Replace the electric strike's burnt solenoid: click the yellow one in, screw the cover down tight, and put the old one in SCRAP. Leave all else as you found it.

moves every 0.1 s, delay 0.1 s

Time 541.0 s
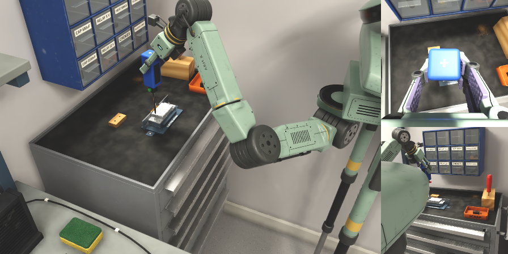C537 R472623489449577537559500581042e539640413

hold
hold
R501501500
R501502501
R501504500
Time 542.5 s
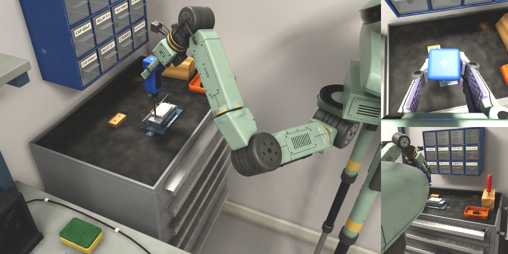C537 R473627489447576538559501581042e540643411

R498510501
hold
R498510501
hold
hold
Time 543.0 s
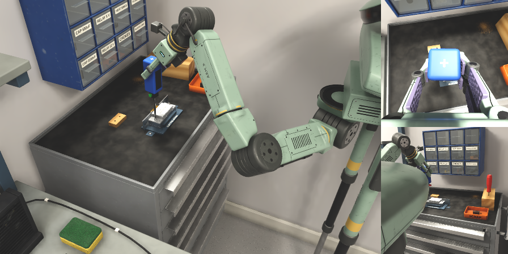C537 R473627489447576538559501581042e540643411

R498510502
hold
hold
R498510501
R498510501
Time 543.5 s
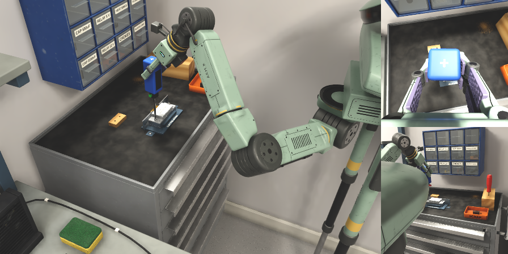C537 R473627489447576538559501581042e540643411

hold
hold
R498510501
hold
hold
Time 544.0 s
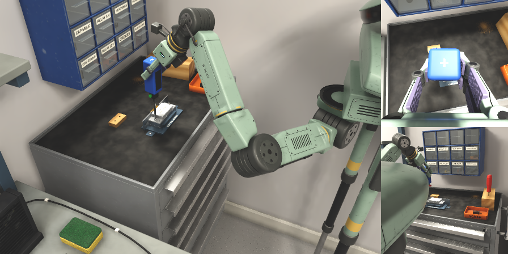C537 R473627489447576538559501581042e540643411

hold
hold
hold
hold
hold
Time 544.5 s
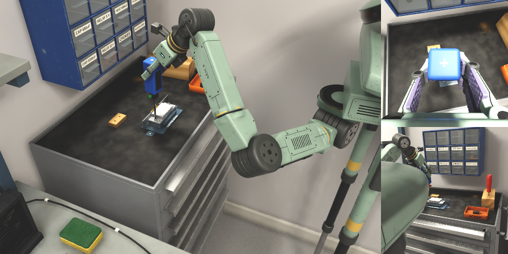C537 R473628489447576538559501581042e540644411

hold
hold
hold
hold
hold
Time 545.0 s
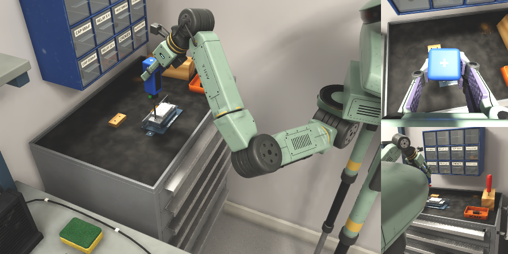C537 R473628489447576537557500582042e540643411

hold
hold
R499503502499499498500
R499498501499497498500
R499492501500497498500
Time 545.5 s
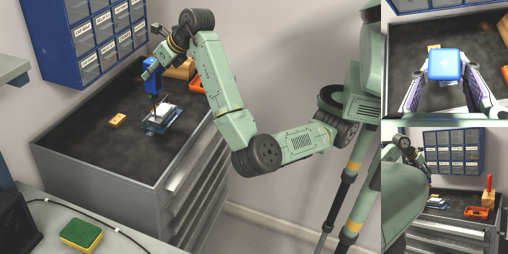C537 R473628489447576537558501582042e540643411

R501486501
R504481506500502500500
R506483513500504500500
R511490525500503500500
R517496535
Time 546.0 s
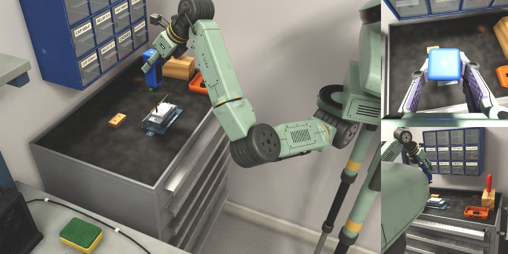C537 R474622492449578537558500581042e539637414

R520499540
R519500538e491494518
R514506528
R508513516
R503514506
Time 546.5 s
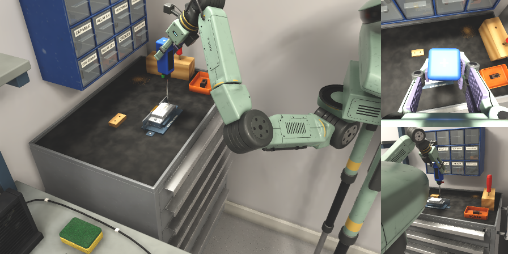C537 R482622509449577537559500581042e536634422

R501512501500501500500
R500510500
R500509500
R500508500
hold
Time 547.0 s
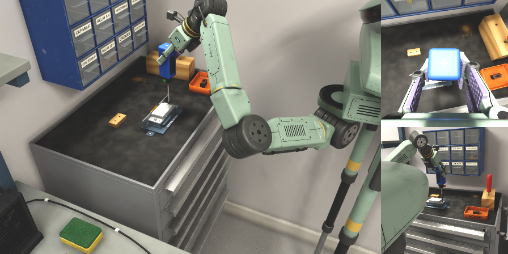C537 R483626511448576538559501581042e535637421

hold
R499509501
hold
R498510501
hold
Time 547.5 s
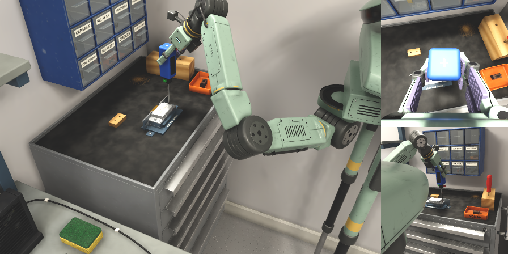C537 R484627511447576538559501581042e535637421

hold
hold
R499510501
hold
hold
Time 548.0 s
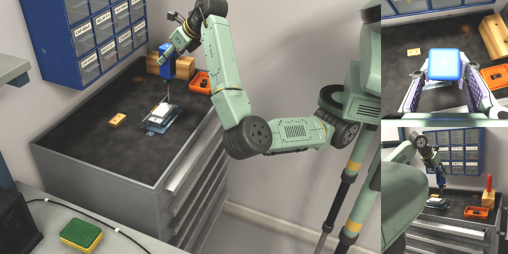C537 R484627511447576538559501581042e535637420

hold
hold
R498509500
hold
hold
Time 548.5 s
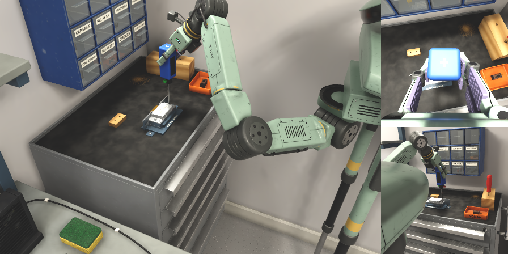C537 R484627511447576538559501581042e535638420

R499510501
hold
hold
hold
hold
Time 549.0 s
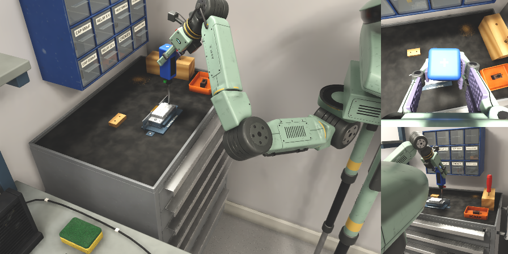C537 R484627511447576538559501581042e535638420

hold
hold
hold
hold
hold
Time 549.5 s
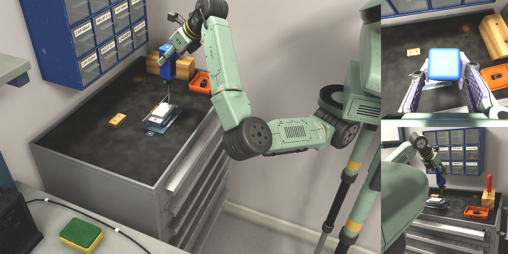C537 R484628511447576538559501581042e535638420

hold
hold
hold
hold
hold
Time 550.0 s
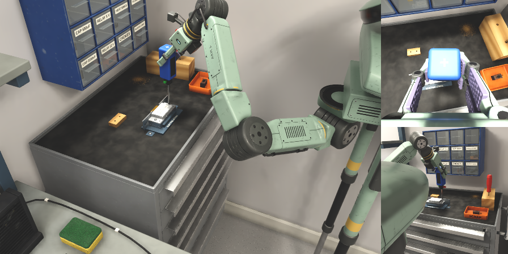C537 R483628511447576537558501581042e535638420

hold
R499508501
hold
hold
hold
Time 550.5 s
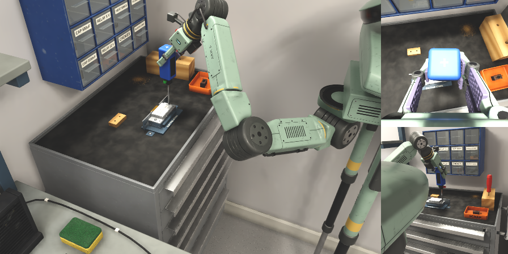C537 R483628511447576537558500582042e535638420

hold
R499503501499499498500
R499498501500496498500
R499492500
R500484501500499499500
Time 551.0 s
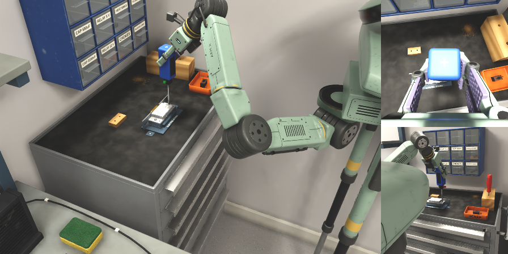C537 R483628511447577535556500583042e535637421

R501475504500502500500
R501471511501504501500
R501477529503504502500
R501485548504503503500
R501492559505501504500e488492537
